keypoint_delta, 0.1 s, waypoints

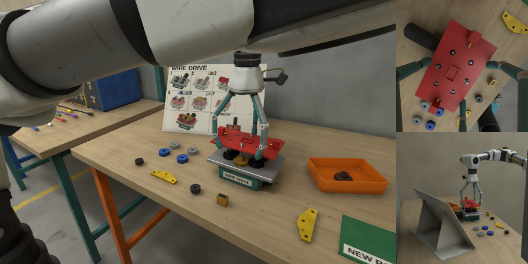R 107 272 489, 0 100 0, -58 0 -81, 118, tips 0 -76 199, 52 31 200, -51 32 200. Base. Camera 1205, -2 42 90, 100 5 0

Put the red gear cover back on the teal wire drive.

R500507499489499490509500513t500514501i497491500m505489500 B500500500
